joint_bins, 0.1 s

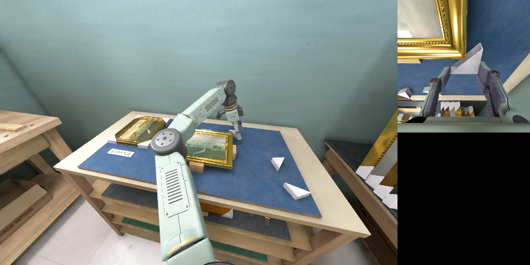R joints -45 97 75 66 70 93 -124, 852 37 76, 6 -39 -92, 99 15 0, 57. Torso joints 584. Base. Camera 238 31 481, 77 29 -57, 36 -93 0

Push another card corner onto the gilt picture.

124 128 128 132 128 128 127 120 128 128 128 128
